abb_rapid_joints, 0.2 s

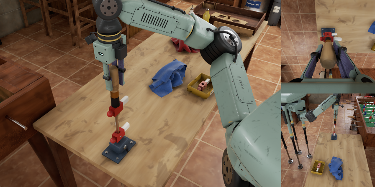R joints 37 111 -63 96 116 -113 -132, 653 118 330, 0 0 -100, 36 -93 0, 31. Torso joints 618. Base. Camera 96 417 806, 62 -45 -64, -58 -81 0
MoveAbsJ [37.4,111.4,-62.9,95.8,116.1,-112.8,-132.4], vmax, fine, tool0;
g_MoveTo 30.6;
Set_torso [617.6];
Set_base [0.0,0.0,0.0];

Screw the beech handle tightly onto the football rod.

MoveAbsJ [39.2,114.8,-65.7,95.8,118.9,-109.3,-111.8], vmax, fine, tool0;
g_MoveTo 1.5;
Set_torso [618.5];
Set_base [0.1,0.0,0.0];
